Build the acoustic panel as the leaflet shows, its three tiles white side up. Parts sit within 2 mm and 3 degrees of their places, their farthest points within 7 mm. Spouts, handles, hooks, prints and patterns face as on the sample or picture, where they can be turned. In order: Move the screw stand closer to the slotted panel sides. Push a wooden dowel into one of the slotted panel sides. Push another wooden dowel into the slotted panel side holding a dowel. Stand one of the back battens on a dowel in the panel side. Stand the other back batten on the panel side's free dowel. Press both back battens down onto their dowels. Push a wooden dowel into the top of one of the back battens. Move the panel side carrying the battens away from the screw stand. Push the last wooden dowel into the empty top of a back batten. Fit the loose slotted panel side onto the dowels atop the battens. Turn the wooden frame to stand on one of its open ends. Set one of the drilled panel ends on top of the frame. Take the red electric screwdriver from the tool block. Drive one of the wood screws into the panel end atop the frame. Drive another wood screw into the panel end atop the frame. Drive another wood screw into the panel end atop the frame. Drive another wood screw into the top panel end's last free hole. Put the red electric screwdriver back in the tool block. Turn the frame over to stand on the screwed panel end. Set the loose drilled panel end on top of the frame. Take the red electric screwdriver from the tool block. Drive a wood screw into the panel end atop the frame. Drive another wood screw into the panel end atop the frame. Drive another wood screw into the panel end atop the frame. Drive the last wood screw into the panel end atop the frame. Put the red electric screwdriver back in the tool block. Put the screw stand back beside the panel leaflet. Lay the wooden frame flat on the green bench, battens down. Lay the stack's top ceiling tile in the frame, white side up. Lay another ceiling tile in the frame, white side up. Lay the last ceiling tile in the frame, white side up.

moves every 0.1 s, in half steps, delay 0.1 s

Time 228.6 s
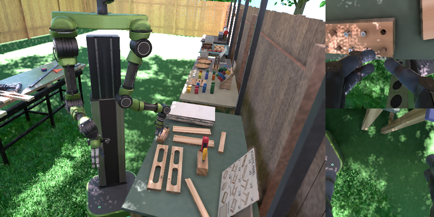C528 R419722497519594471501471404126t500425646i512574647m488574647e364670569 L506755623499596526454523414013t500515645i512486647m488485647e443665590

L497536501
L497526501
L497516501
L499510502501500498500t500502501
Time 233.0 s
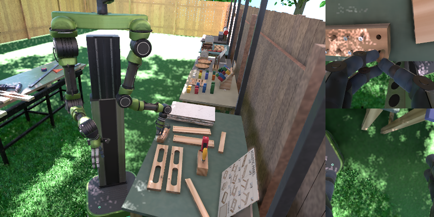C528 R419722497519594471501471404126t500425646i512574647m488574647e364670569 L510752616498597526454522414000t500507644i512491647m488498644e442666596

L553506360
L548508353497506501500
L532510353499508497500
L517512364500508494500
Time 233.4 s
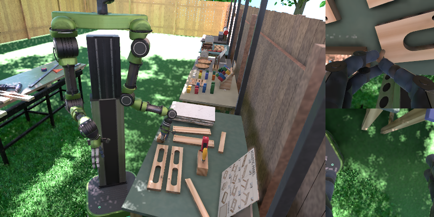C528 R420722497519594471501471404126t500425646i512574647m488574647e364670569 L519753596496597526451521415000t500507644i512491647m488498644e449668605

L505522398499508491500
L498532436
L498530469
hold
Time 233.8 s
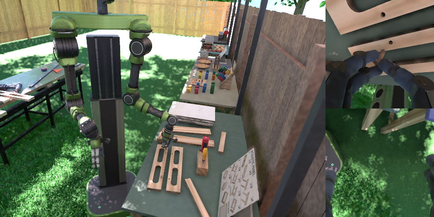C528 R420722497519594471501471404126t500425646i512574647m488574647e364670569 L520757580501596527449523417000t500507644i512491647m488498644e453668608

Lt500493497i500513495m500504498
hold
L499500502
L499500502500500500500
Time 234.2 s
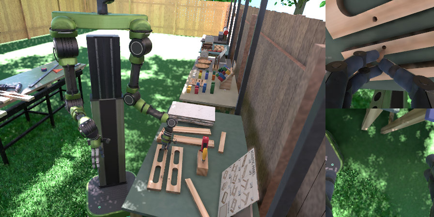C528 R420722497519594471501471404126t500425646i512574647m488574647e364670569 L520758579501597526449523417000t500507644i512491647m488498644e454668608

hold
L497508503506500496500
L497516503510500491500
L497516503510500491500
hold
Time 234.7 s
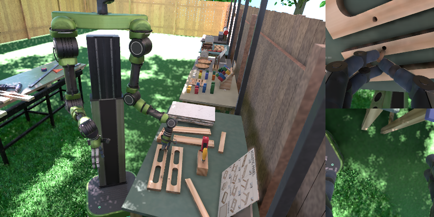C528 R420722497519594471501471404126t500425646i512574647m488574647e364670569 L520759580503596529449526418000t500507644i512491647m488498644e454668609

L497504501
hold
hold
L499500502
